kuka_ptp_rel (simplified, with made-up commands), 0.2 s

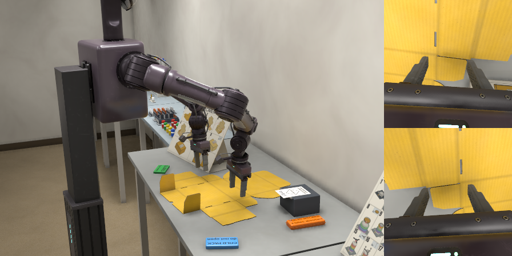R joints 66 35 -100 81 -58 -11 133, 470 -147 68, 0 13 -99, 0 99 13, 70. L joints 68 37 -102 82 -57 -9 132, 470 161 68, -1 -12 -99, 1 99 -12, 70. Torso joints 884. Base. Camera -441 -1642 813, 42 87 -27, 90 -44 -4

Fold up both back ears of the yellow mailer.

R: PTP_REL {A1 0.36, A2 -6.75, A3 -1.32, A4 -12.78, A5 -0.62, A6 2.95, A7 -4.07}
L: PTP_REL {A1 0.33, A2 -6.77, A3 -1.82, A4 -12.49, A5 0.04, A6 3.26, A7 -3.20}
